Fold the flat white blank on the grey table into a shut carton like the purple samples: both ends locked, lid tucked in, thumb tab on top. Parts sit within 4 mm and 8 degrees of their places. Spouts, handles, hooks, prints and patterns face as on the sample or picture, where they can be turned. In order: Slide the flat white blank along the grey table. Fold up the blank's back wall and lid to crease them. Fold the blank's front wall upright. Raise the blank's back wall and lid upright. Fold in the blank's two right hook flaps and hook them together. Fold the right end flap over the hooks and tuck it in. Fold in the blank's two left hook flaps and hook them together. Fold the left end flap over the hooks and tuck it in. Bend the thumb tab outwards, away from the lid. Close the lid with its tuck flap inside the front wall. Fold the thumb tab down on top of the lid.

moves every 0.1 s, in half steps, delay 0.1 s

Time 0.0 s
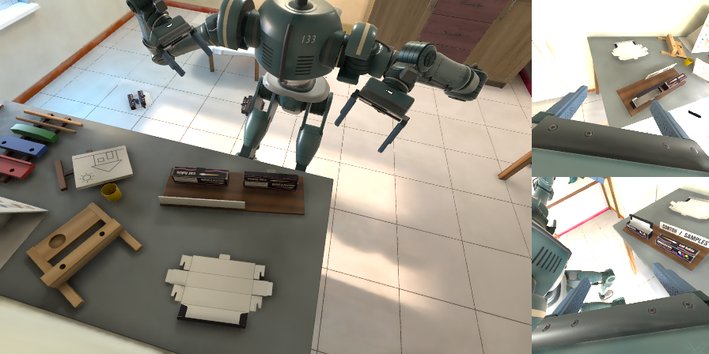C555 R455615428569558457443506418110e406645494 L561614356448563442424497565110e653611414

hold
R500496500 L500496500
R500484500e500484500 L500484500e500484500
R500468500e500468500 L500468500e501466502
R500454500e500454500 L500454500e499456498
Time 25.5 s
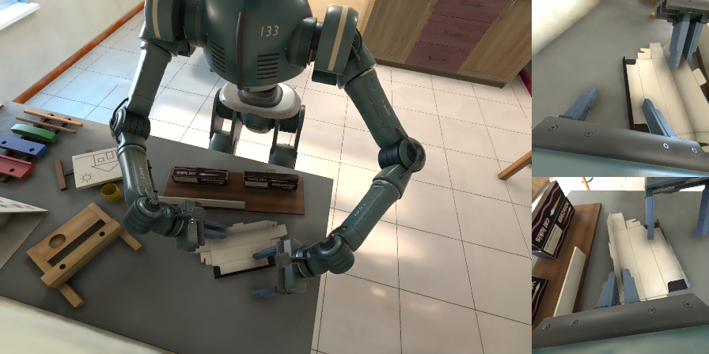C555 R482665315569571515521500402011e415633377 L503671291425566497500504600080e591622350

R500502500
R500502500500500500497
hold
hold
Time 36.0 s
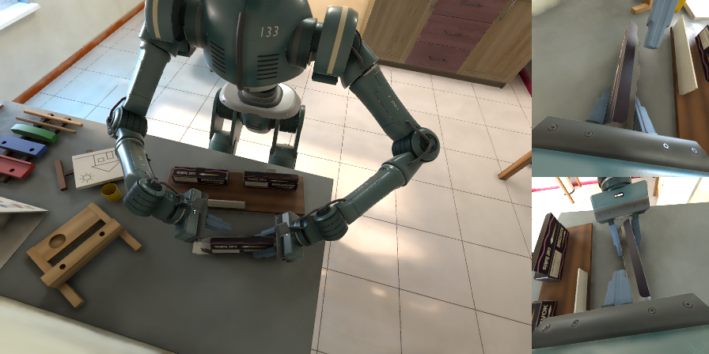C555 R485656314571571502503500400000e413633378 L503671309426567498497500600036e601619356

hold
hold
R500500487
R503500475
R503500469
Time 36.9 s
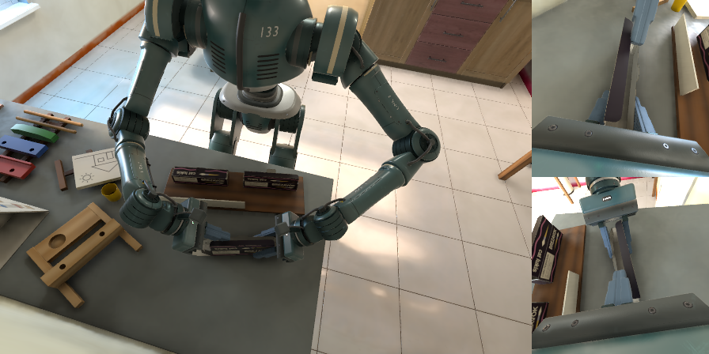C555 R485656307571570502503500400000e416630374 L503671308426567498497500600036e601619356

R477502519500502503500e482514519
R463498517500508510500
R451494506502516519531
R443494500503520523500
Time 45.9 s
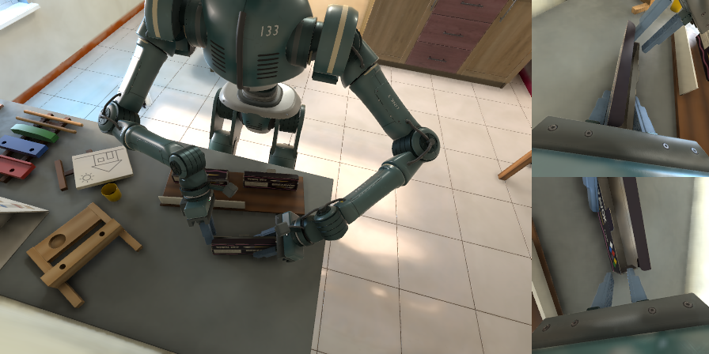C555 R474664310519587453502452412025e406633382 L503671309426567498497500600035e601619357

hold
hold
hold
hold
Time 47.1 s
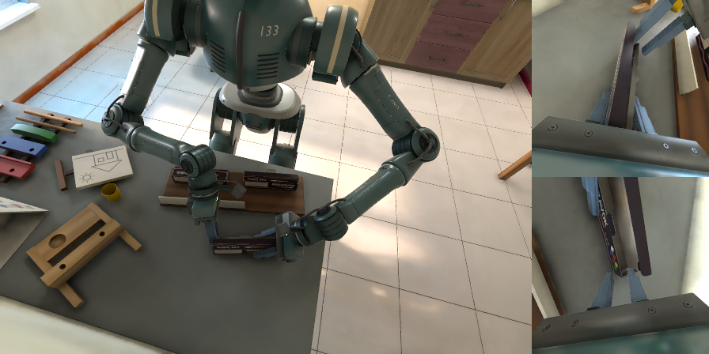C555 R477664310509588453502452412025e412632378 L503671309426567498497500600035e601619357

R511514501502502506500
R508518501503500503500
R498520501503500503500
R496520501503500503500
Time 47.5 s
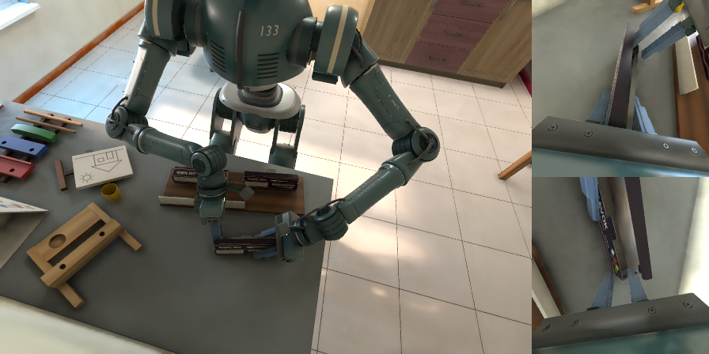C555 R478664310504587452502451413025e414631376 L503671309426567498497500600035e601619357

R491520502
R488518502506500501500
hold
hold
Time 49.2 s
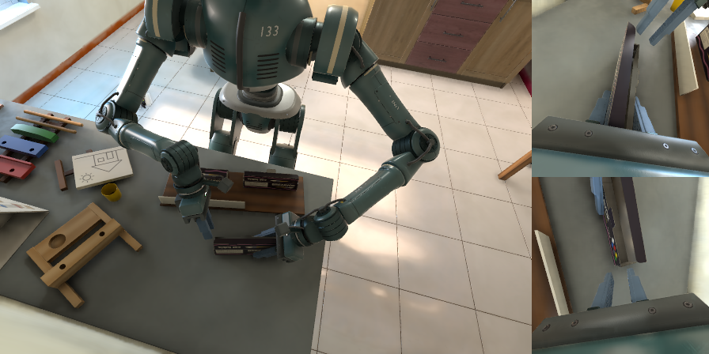C555 R473660312522589461503459409025e405631381 L503671309425567498497500600035e601619357

R486500496526498484500
R483500488530496480500
R488500482529494479500
R497500477529496479500
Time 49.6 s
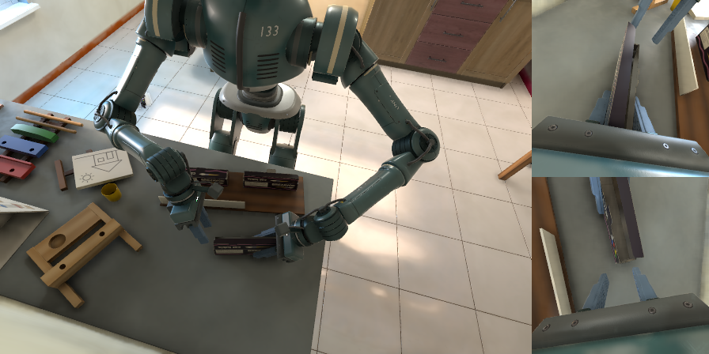C555 R471660311533592476501475403052e406629379 L503671309425567498497500600035e601619357

R503500475530496480500
R505500478529496482500
R506500485526496481500
R515504493516496479500
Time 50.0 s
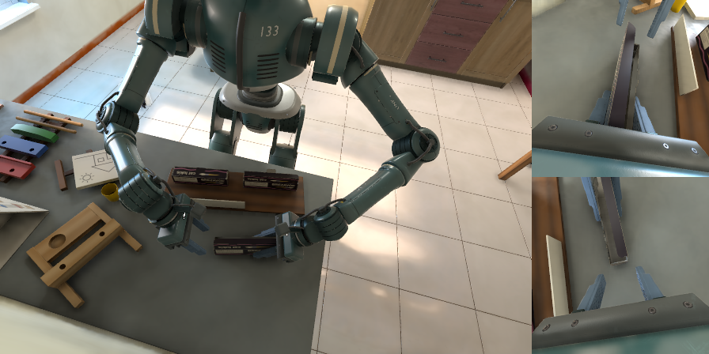C555 R471660306546589497502495400054e412626373 L503671309425567498497500600035e601619356

R528512500508498478500
R541520503502500477500
R549524504501502479500
R554528503501502479500
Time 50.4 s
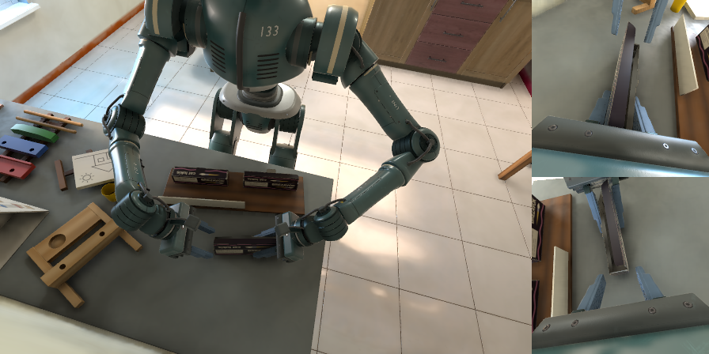C555 R477662306560580503503501400054e416630374 L503671309426567498497500600035e601619357

R551530502499500480497
R541526503500500477496
R528518503501500479500
R514510501500500487497
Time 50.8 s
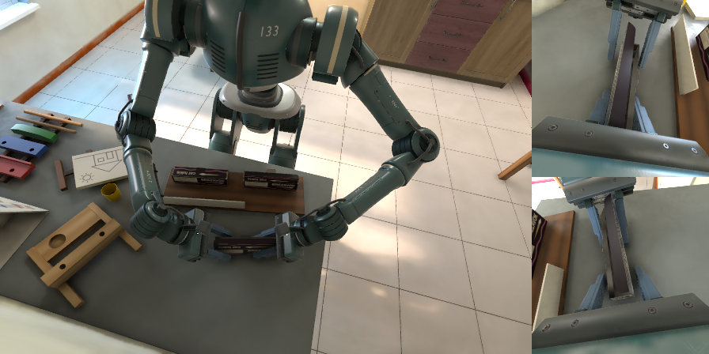C555 R487668307572570502503500400050e421634376 L503671309425567498497500600035e601619356

hold
R499500498500500500497
R497500500
R500500500500500500497
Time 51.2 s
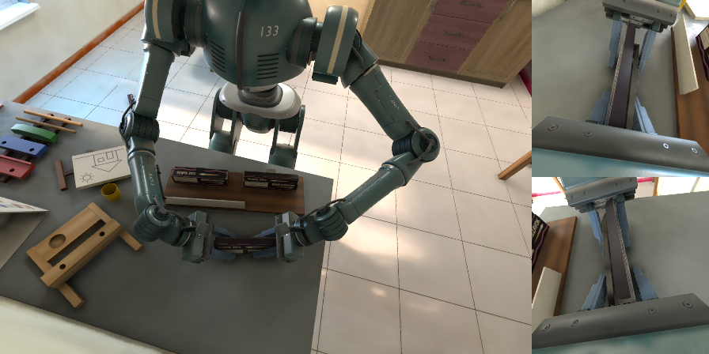C555 R488669307574567502503500400044e421635376 L503671309425567498497500600035e601619357

R500500500
R500500500500500500497
hold
R500500500500500500497
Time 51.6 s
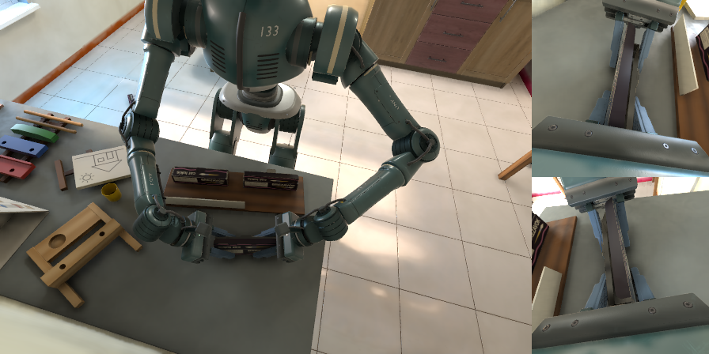C555 R488669307574567503503500400038e421635376 L503671309425567498497500600035e601619357

hold
R499500498500500500497
hold
hold
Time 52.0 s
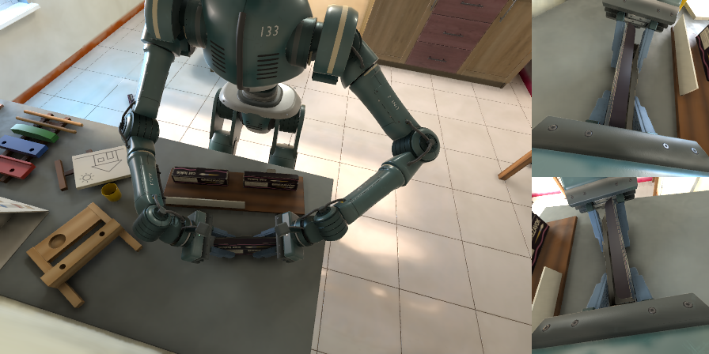C555 R488669307574567503503500400034e421635376 L503671309425567498497500600035e601619356

hold
hold
R500500500500502500496 L500500500500500500515
R500500500500502500509
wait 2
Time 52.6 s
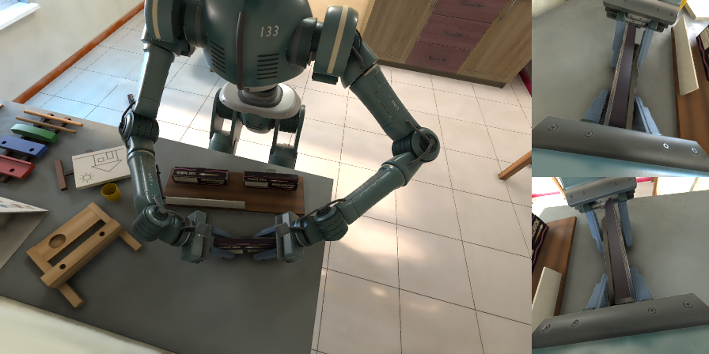C555 R488669307574567502503500400034e421635376 L503671308425567498497500600050e601619357

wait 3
L498498501
L517488502501500492500
L548470502501500476500
L574456502501500466500
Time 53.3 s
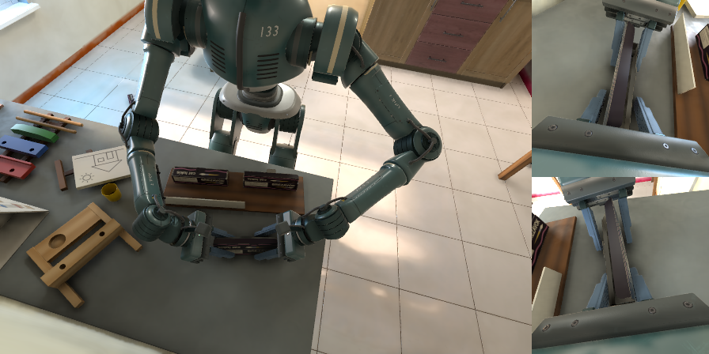C555 R488669307574567502503500400034e421635376 L505670309428570498497500600050e602618356

L581452504501500460500
L565464507504494466500
L538482508502484477500
L517500512501476486481
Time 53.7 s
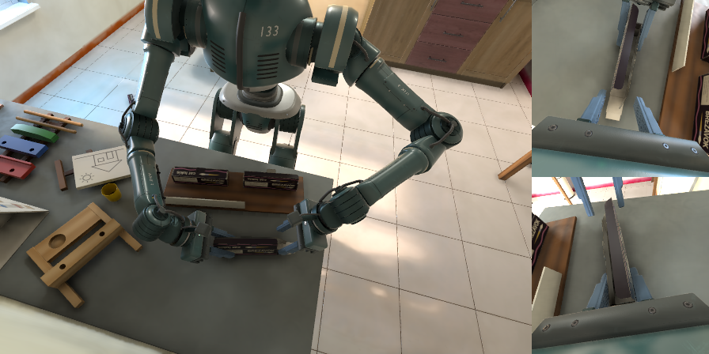C555 R488669307574567502503500400034e421635376 L520661310449586496492500600050e608607357

L511504514503472487500
L511504514504472489500
L509502511502472490500
L506502508501478492500
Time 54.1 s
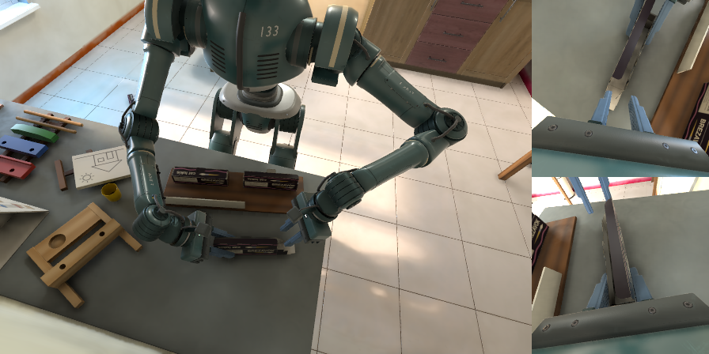C555 R488669307574567502503500400034e421635376 L522662312457590488472500596031e610606359

hold
hold
hold
L502484509498508510469
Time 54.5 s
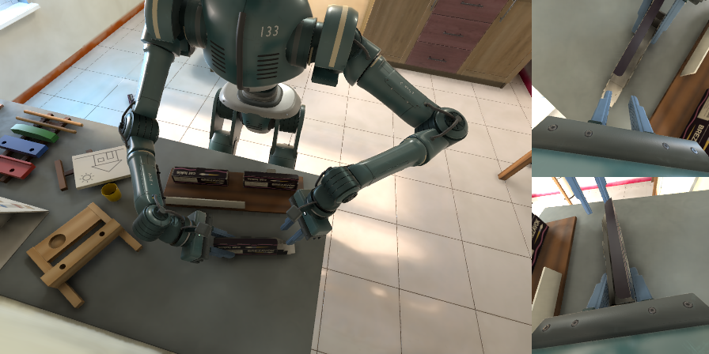C555 R488669307574567502503500400034e421635376 L523662313460591486468500595031e610606359

L502470519497516518500
L480470524496520524500
L451480519496520524500
L430494505496520524500
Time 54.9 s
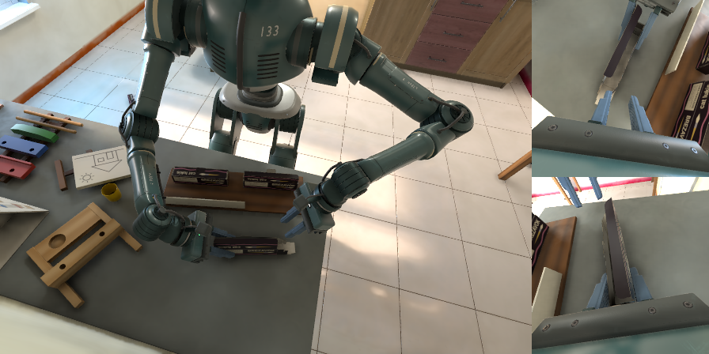C555 R488669307574567502503500400034e421635376 L520657316447584489478499598027e613604362

L427502492496520524500
L442508485495520525500
L461506483495518522500e481520487
L482502478497512515500e486510489
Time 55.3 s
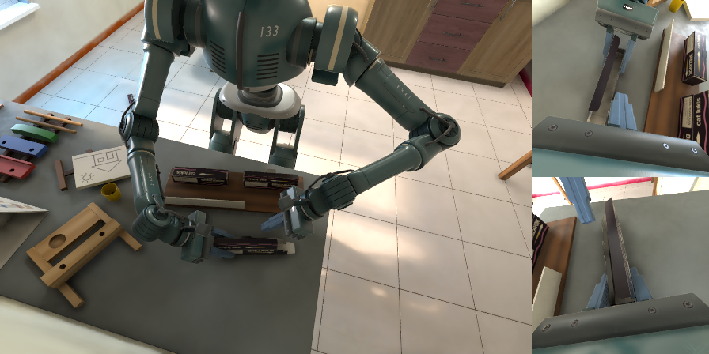C555 R488669307574567502503500400034e421635376 L506658315431573496494500600000e607610358

L493500472
L500500469
L502500470
L502500480
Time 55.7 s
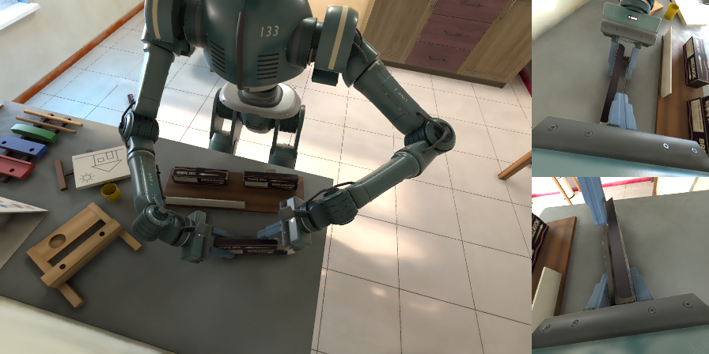C555 R488669307574567502502500400034e421635376 L506658309429571498496500600000e605612355

R501502502500498500509 L504500492
L510500512
L520500525500498497500
L537498524502490490500
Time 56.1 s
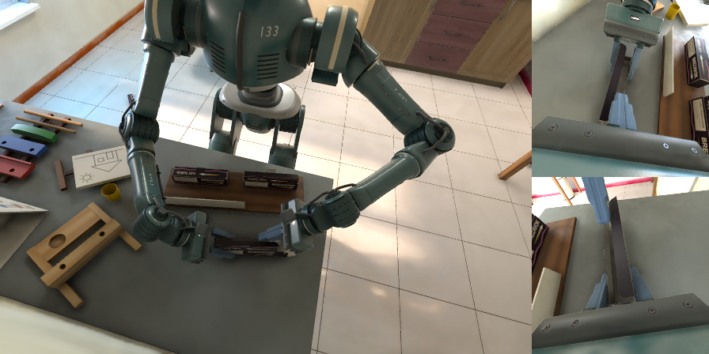C555 R488669307574567502503500400034e421635376 L508658310430571497496500600000e606611357

L550496514503484482531
L556494506505480478500
L555498504505480475500
L549510504505480475500
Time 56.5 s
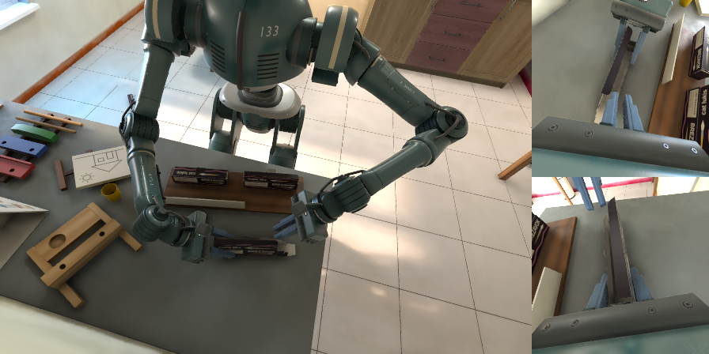C555 R488669307574567502503500400034e421635376 L519657312442581491483499598020e612605361

L538522503504480476500
L518528500507480477500
L502524499505480478500
L494514499503488485500
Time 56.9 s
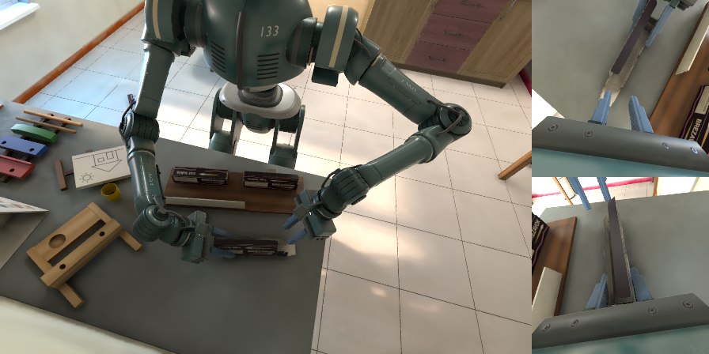C555 R488669307574567502503500400034e421635376 L523661312458590487469499595031e611605359

L497506500
hold
hold
L499512498500502500497
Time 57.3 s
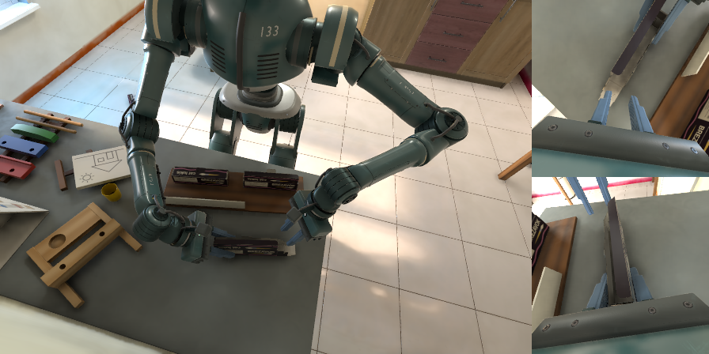C555 R488669307574567502503500400034e421635376 L523662312460591486467500594031e610605358

L499524498500504500500
L497538497500504500500
L499544496500504500500
L497538497500506500500
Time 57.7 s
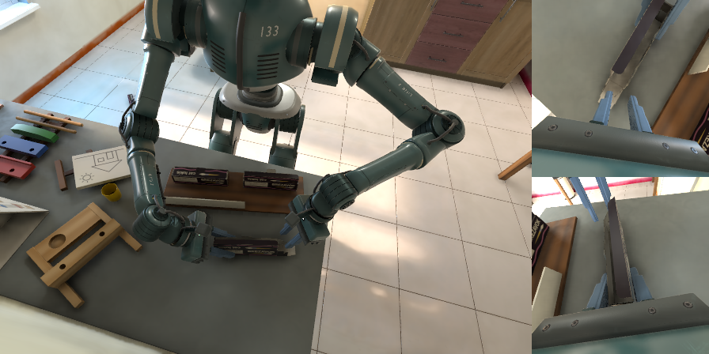C555 R488669307574567502503500400034e421635376 L523668312460591487469500595028e609607358

L499528496500506500486
L501514489
L506504485
L504504489500500500496
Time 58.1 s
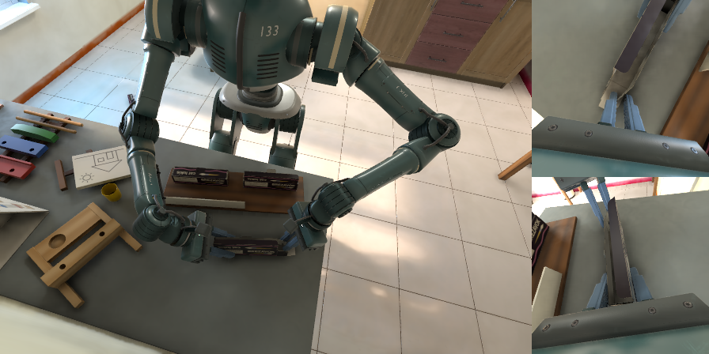C555 R488669307574567502503500400034e421635376 L523672311459591488472500596014e608609358

hold
L506498495500490500500
L511486494500476500500
L513480494500472500521
